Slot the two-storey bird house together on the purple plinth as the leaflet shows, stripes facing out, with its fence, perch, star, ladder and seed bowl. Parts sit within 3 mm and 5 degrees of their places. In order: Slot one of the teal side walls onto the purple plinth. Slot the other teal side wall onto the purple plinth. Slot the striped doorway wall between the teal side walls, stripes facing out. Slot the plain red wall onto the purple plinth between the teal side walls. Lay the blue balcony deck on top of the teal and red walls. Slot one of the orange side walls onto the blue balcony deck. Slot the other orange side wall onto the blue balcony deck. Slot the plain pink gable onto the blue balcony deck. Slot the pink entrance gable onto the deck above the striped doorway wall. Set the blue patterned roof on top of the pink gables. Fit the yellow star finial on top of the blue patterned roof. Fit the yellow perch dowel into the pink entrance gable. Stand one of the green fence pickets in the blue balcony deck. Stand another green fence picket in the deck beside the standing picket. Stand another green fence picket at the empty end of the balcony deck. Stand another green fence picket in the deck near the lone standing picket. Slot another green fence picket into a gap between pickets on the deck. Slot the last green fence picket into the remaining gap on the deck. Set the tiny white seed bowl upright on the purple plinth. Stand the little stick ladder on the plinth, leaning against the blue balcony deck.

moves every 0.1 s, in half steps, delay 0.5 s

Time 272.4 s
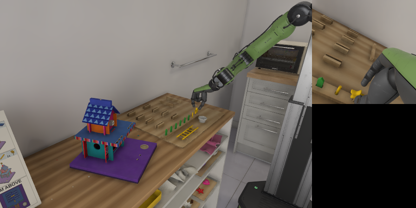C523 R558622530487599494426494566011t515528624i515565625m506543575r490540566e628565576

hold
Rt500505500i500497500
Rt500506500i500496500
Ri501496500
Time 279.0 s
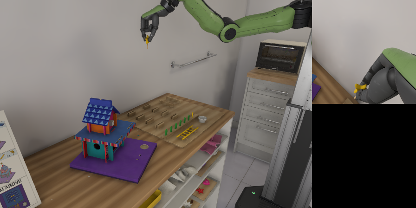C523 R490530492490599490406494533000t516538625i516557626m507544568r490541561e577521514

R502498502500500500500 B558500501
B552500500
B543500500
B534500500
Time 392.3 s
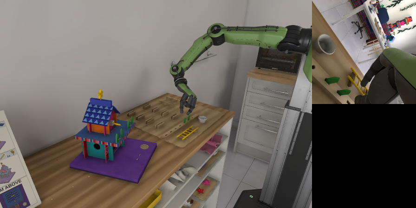C523 R540619507475586455577489437010t515529624i516564626m506544574r490540566e580530559

R502500500
hold
R502500498
hold
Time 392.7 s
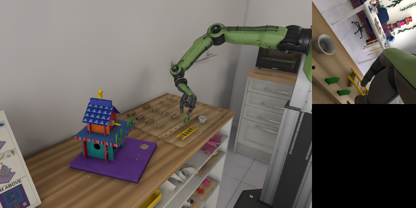C523 R540619507475586455577489437010t515529624i516564626m506544574r490540566e580530559

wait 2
R502504500
R502518500e500518500
R500534500e500534500
R498542500e500544498
R498536500e500538498
R500522500e500526498
Re500510498
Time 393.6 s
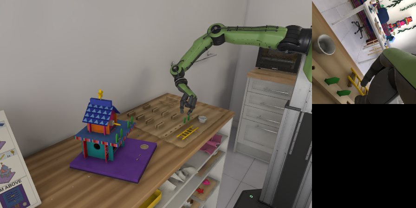C523 R540619507475586455577490437010t515529624i516564626m506544574r490540566e580530559

hold
hold
hold
R500502500t500504500i500496500
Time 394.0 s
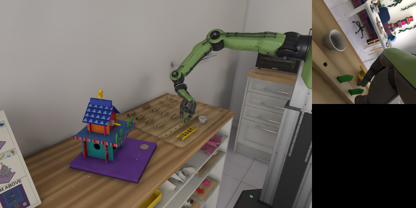C523 R540627507475586455577489437010t515529624i516564626m506544574r490540566e581538559

Rt500505500i500494500
Rt500505500i500494500
Rt500505500i500495500
Rt500504500
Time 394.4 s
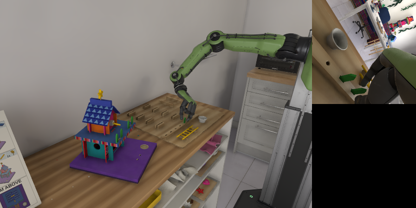C523 R540628507475586455577489437010t515529624i516564626m506544574r490540566e581539559

Rt500501499i500496499
Rt501502499i501496498m500500499r500500499
Rt500502500i500499500m500500501r499500500
Ri500498500m501500500
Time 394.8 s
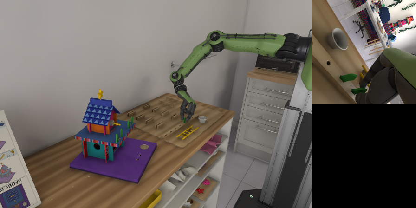C523 R540628507475586455577490437002t515534624i516558626m506544574r490540566e581539559

Rt500501500m500500499r500500499
Rt500502499i501496499m500500497r500500498
Ri500497499
R500492498t500501500i500498500
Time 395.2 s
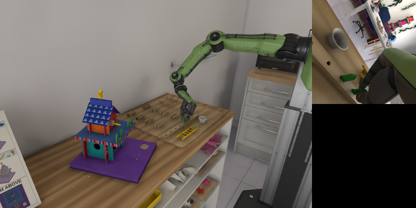C523 R540628507475586455577490437000t515536624i516554625m506544574r490540565e581539559

R500478500t500502500e500480498
R500462500e500464500
R502450500i500497499e500456498
R504442499e498452498
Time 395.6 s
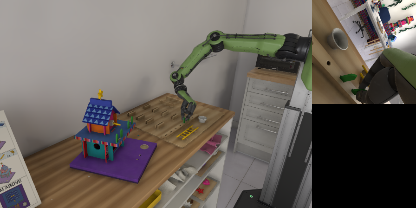C523 R540628507475586455577490437000t515537624i516554625m506544572r490540564e581539559

R504444499i500498499e498454498
R502450500e500454498
R502452502m500500501e500456500
R504454501e500456500
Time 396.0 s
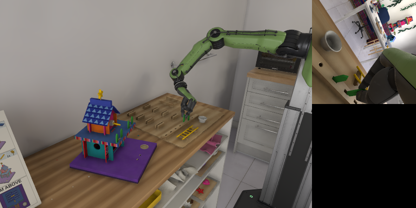C523 R540623507475586455577489437000t515537624i516554626m506543571r490540564e580535559

R504462501r500500501e500458502
R504476501e500470502
Re500488500
hold
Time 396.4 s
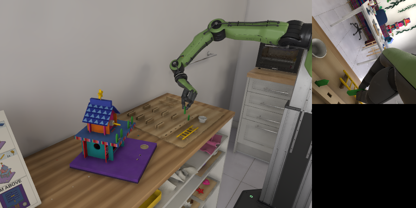C523 R540611507476586455577488437000t515537625i516553626m506543571r490540564e580525559

hold
hold
R500498498m500500501
B502500500
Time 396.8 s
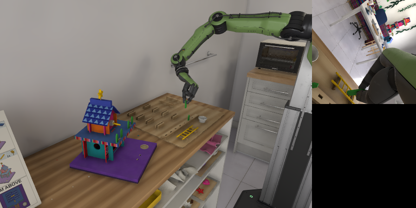C523 R541605507475586455577490437000t515537625i516553626m506543572r490540565e581516559

B509500500
B519500500
B529500500
B539500500
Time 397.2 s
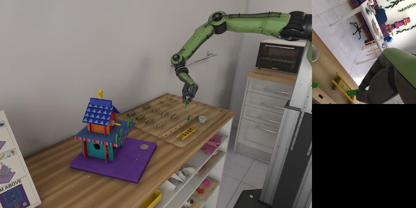C523 R540605507475586455577489437000t515537625i516553626m506543572r490540565e581516559

B547500500
B555500500
B561500500
B565500500
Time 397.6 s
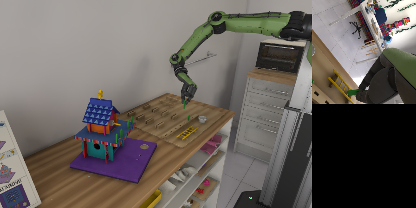C523 R538604504475586455577490437000t515537625i516553626m506543573r490540565e578516556

B567500500
B568500500
B568500499
B565500499
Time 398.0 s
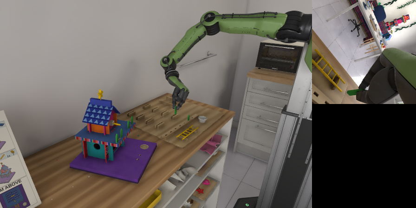C523 R525605486475586455577490437000t515537625i516553626m506543573r490540565e567516541

B561500500
B555500500
B548500500
B540500500
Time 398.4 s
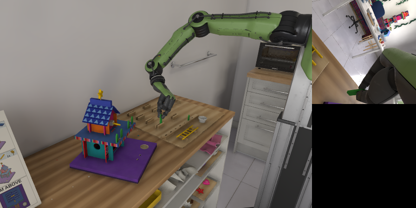C523 R507605462475586455577490437000t515537625i516553626m506543573r490540565e549516518

B531500500
B521500500
B510500500
hold
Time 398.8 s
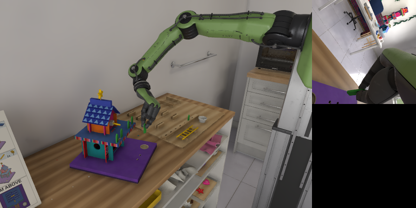C523 R492605442475586456577490437000t515537625i516553626m506543573r490540565e534516496

hold
hold
hold
hold
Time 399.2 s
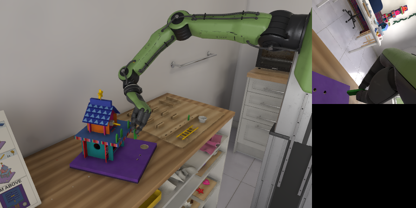C523 R484605432475586456577490437000t515537625i516553626m506543573r490540565e525516485

hold
hold
R497478504494494499500
R491456509486488498500
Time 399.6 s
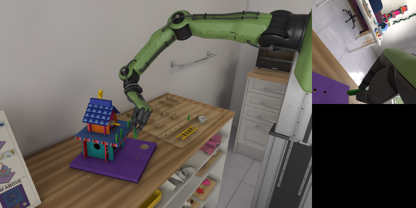C523 R485605433475586455577490437000t515537625i516553626m506543573r490540565e525516485

R487436524483482496500
R487424538484474498500
R487430550494470501500
R485446556505470505500
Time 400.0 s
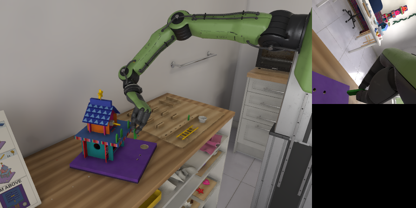C523 R485604433475586455577489437000t515537624i516553626m506543573r490540565e525516485

R486468548513470508500
R486486534519472508500
R490496519517480506500
R493502511513488504500
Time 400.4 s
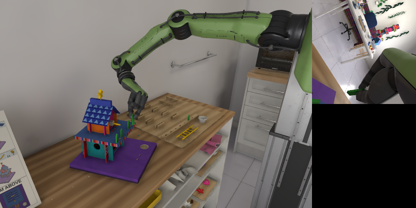C523 R482590438485580442585482452000t515537624i516553626m506543573r490540565e525515484

hold
hold
R500500500502498500500
hold
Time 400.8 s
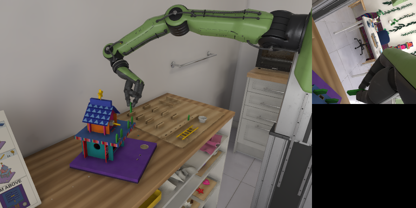C523 R479584448491585448594490469000t515537624i516553626m506543573r490540565e521511477

R500500498500500500500
hold
R502510500e500510500
R502526500e500528500
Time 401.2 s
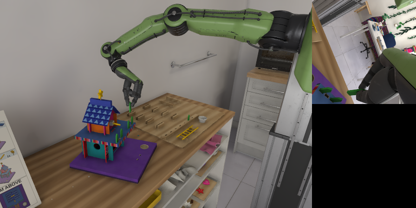C523 R478585449492587451596493472000t515537624i516553626m506543573r490540565e520510474

R500540500e500540500
R498546500e500544500
R498544500e500544500
R500534500e500536500
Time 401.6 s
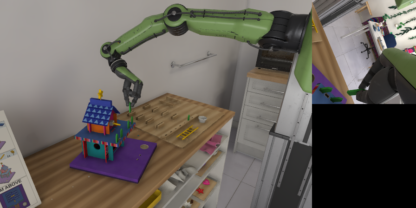C523 R478585449492587451596493472000t515537624i516553626m506543573r490540565e520510473

Re500518500
hold
hold
hold
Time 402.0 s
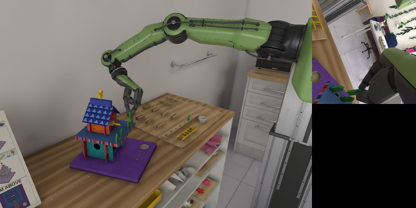C523 R478594449492587451596493472000t515537624i516553626m506543573r490540565e520518473

hold
R500502500
R500508500e500510500
R500520500e500522500
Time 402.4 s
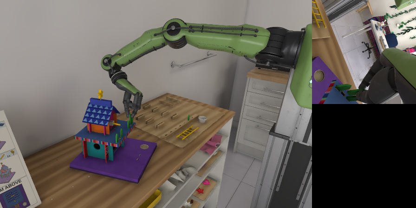C523 R478597449492587451596493472000t515537624i516553626m506543573r490540565e520523473

R500526500e500526500
R500518498e500520500
hold
hold
hold
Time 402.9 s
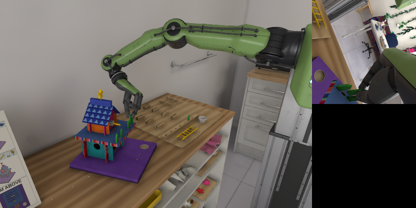C523 R478598449492587451596493472000t515537624i516553626m506543573r490540565e520523473

hold
hold
R500498500
R500492500e500492500
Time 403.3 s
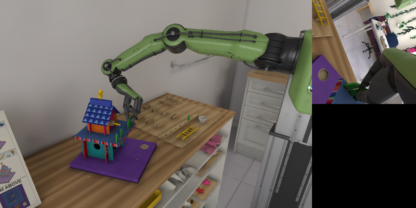C523 R478602449492587451596493472000t515537624i516553626m506543573r490540565e520527473

R500486500e500486500
R502490500e500490500
hold
hold
R498498500504500497500
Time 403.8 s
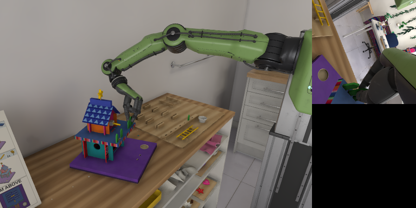C523 R478601449492587451596493472000t515537624i516553626m506543573r490540565e520527473

R498494500509502495500
R500494498
hold
hold
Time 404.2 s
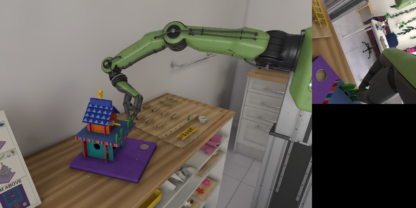C523 R478600449492587451596493472000t515537624i516553626m506543573r490540565e520525473

hold
R500502500
R500512500e500512500
R500520500e500522500
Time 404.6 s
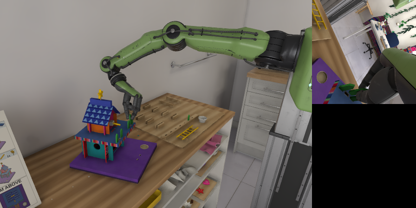C523 R478599449494589455595492471000t515537624i516553626m506543573r490540565e519525472

R500518500e500520498
hold
hold
hold
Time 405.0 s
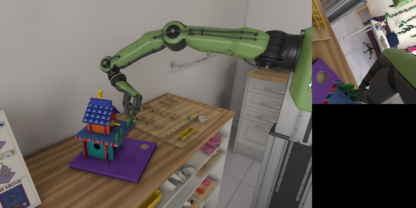C523 R478599449494589455595492471000t515537624i516553626m506543573r490540565e519525472

hold
hold
R500502500
R500506500e500508500
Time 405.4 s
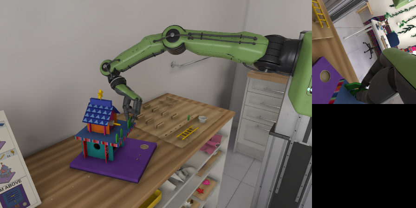C523 R478603449494589455595492471000t515537624i516553626m506543573r490540565e519528472

R500510500e500512500
hold
hold
hold
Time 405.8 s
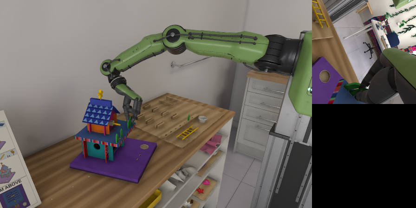C523 R478602449494589455595492471000t515537624i516553626m506543573r490540565e519528472

R502500500
hold
Rt500501500i500499500
hold
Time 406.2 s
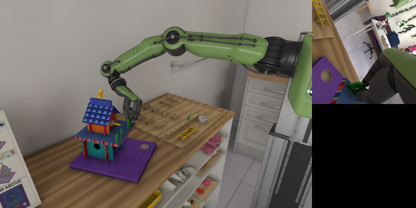C523 R478604449494589455595492471000t515537624i516553626m506543573r490540565e519530472

Rt500499500i500501500
Rt500498500i500502500
Rt500497500i500503500
Rt500496500i499504500
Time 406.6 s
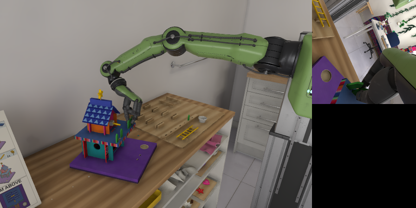C523 R478604449494589455595492471000t515537624i516553626m506543573r490540565e519530472

Rt500495500i499508500r500500501
Rm500500501
hold
Rt501500500
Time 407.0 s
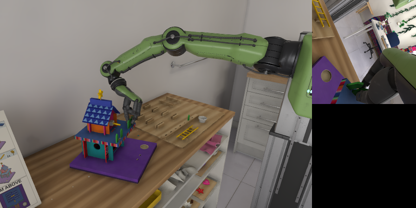C523 R478604449494589455595492471000t515536625i516554626m506543573r490540565e519530472

hold
hold
R500498500
R500488500e500488498
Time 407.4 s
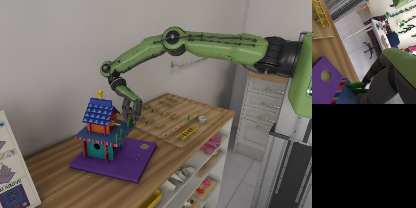C523 R478604449494589455595492471007t514531625i515561626m506544573r490540565e519530472

R502474498e500474500
R502460498e500460500
R502448500e500456498
R502442500e500454498
R502446500e500454498
R502454500e500456500
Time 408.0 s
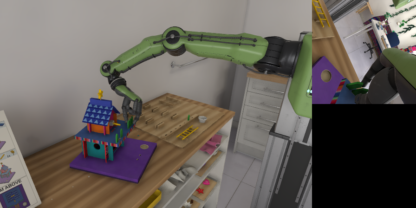C523 R478603449494589455595492471008t515531625i515563626m506544574r490540566e519529472

R504456499e500456500
R504454499e500456500
R502456500e500456500
R502458500e500456500
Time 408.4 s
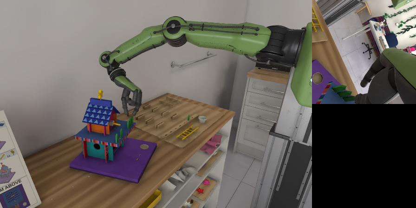C523 R478592449494589455595491471008t515531625i515563626m506544574r490540566e519519471

R502464500e500458500
R502476500e500470500
R502492500
hold
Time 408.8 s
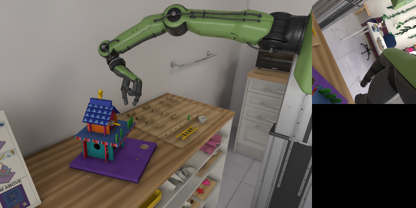C523 R478582449495589455595491471008t515531625i515563626m506544574r490540566e519509471

hold
hold
hold
B498500500
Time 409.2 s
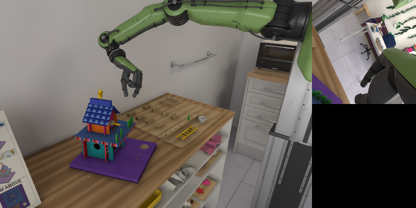C523 R478575449494589455595492471008t515531625i515563626m506544574r490540566e519501472

B490500500
B477500500
B464500500
B453500500
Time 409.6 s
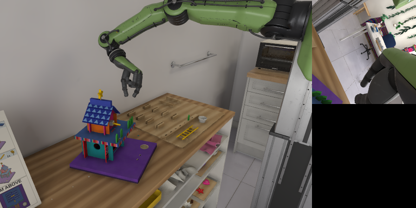C523 R478575449494589455595492471008t515531625i515563626m506544574r490540566e519501472

B444500499
B439500499
B437500500
B439500500
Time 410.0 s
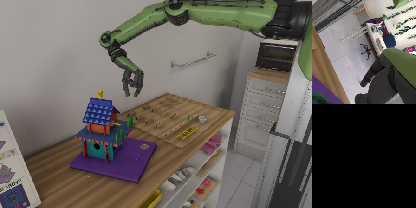C523 R480575452494589455595492471008t515531625i515563626m506544574r490540566e522501475

B444500500
B451500500
B461500500
B473500500
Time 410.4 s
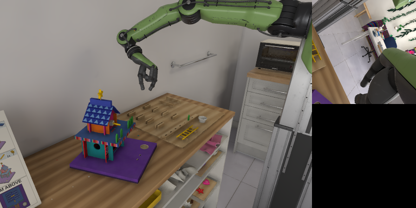C523 R495575472494589455595492471008t515531625i515563626m506544574r490540566e536501494

B487500500
hold
hold
hold
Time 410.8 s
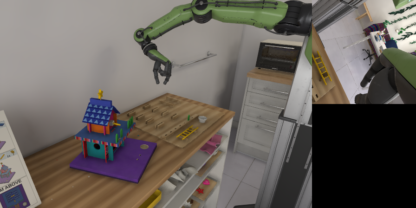C523 R510575492494589455595492471008t515531625i515563626m506544574r490540566e550501513

hold
hold
hold
hold
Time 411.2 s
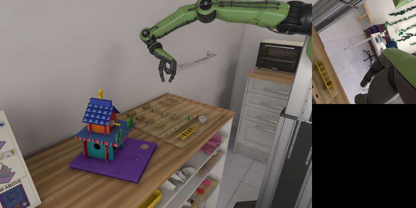C523 R514575497494589455595492471008t515531625i515563626m506544574r490540566e555501519

hold
hold
R510520517494504501500
R523544533490510503500t500498500i500502500
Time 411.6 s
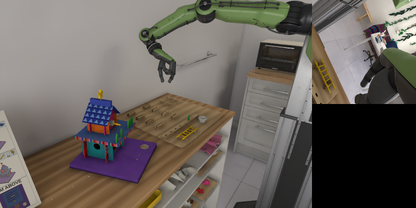C523 R514575497494589455595492471008t515531625i515563626m506544574r490540566e554501519

R536566546486514504500
R545580550482518504500
R555586549483520506500
R560584544483520506500
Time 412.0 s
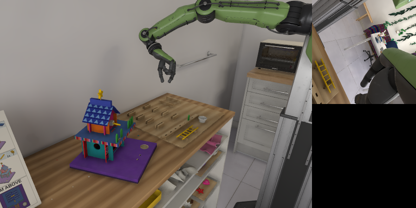C523 R513575497494589455595492471008t515531625i515563626m506544574r490540566e554501519

R565584536483520508500
R570582529485522508500
R576582522485522506500
R575576514487522506500
